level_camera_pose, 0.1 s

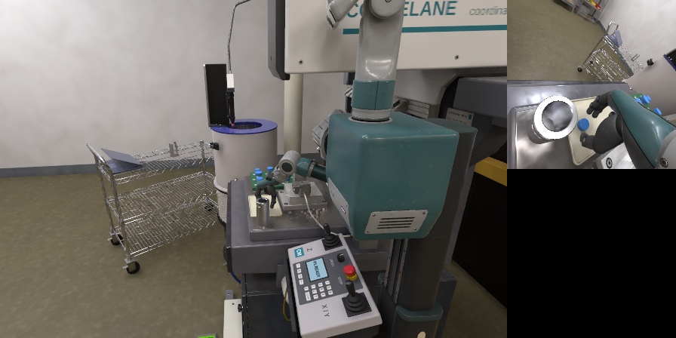R 37 563 1071, 1 100 0, -76 1 66, 38, tips 15 20 124, 23 73 125, 7 74 125, -10 40 66, -21 39 59. Base. Camera 610, -1 36 93, 100 3 0
R509641518501600500424501566038t500500500i500500500m500500500r500500500l500500500 B500500500

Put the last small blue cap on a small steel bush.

R509644519501600500424501566032t500503499i500498499m500498500l500500499
